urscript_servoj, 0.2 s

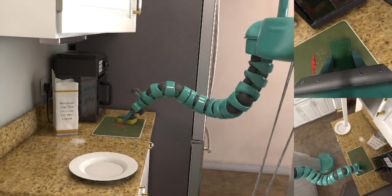R joints -11 9 29 23 42 -27 -155, 763 -316 27, 64 -14 -75, -22 -98 0, 52. Torso joints 723. Camera 370 1427 545, 16 -96 -22, -98 -17 5
servoj([-0.2007, 0.1589, 0.5129, 0.4089, 0.7408, -0.4765, -2.7139])
rq_move(135)
set_torso([0.723])

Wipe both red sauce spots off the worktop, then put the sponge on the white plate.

servoj([-0.2041, 0.1588, 0.5136, 0.4059, 0.7373, -0.4752, -2.7191])
rq_move(137)
